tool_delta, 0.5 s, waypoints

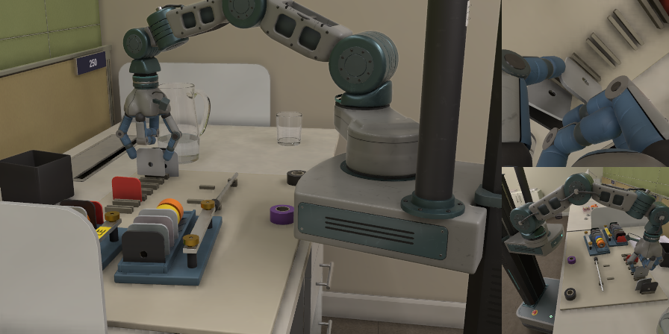R -247 391 1434, 0 100 0, -98 0 20, 65, tips 0 -43 158, -17 0 123, 0 41 157, 22 0 94. Base. Camera 480, 0 29 96, 100 1 0

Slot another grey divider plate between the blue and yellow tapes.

R572468442500500497485t500507498i493500488m500486496r501500504 B500500500
